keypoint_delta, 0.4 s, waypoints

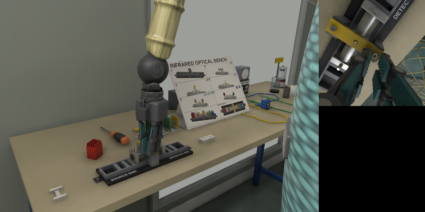R -26 354 676, -4 100 -5, 80 0 -60, 15. Camera 433, 0 32 95, 100 0 0

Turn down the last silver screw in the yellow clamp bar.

R506500499503501473517501522
